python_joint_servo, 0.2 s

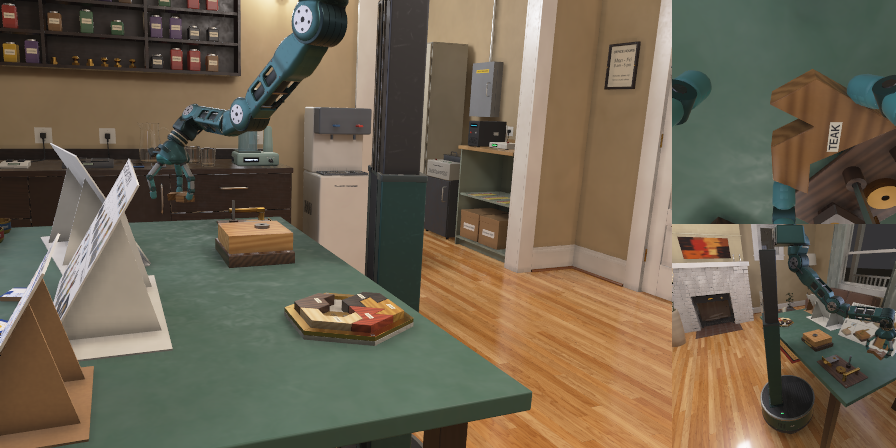R joints 48 44 50 39 -82 106, 498 -358 111, 0 0 -100, -90 -43 0, 101, tips 0 -61 152, 48 27 153, -52 30 152. Torso joints 765. Base. Camera 145 1429 386, -8 -98 -20, -100 8 3
arm.servo_j([0.832, 0.766, 0.876, 0.672, -1.439, 1.842])
arm.gripper.move(0.101)
arm.move_thumb(0.000, -0.061, 0.152)
arm.move_index(0.048, 0.027, 0.153)
arm.move_middle(-0.052, 0.030, 0.152)
torso.move(0.765)
base.move(0.000, 0.000, 0.000)

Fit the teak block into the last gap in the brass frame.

arm.servo_j([0.832, 0.766, 0.862, 0.673, -1.428, 1.834])
arm.gripper.move(0.086)
arm.move_index(0.041, 0.023, 0.153)
arm.move_middle(-0.045, 0.025, 0.152)
torso.move(0.791)
base.move(0.000, 0.000, 0.001)
